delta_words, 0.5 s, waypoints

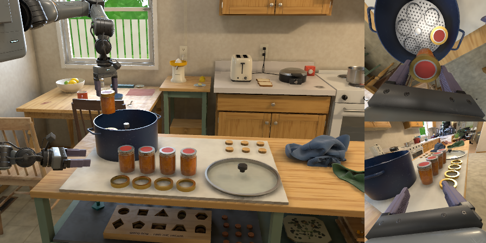R -379 561 1130, 88 21 42, 43 0 -90, 84. L -348 384 1448, 0 100 0, -76 0 -65, 72. Base. Camera 665, 0 34 94, 100 0 0

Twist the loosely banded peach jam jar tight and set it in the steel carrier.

R right 1 L right 3 down 94 close 9 B500500500
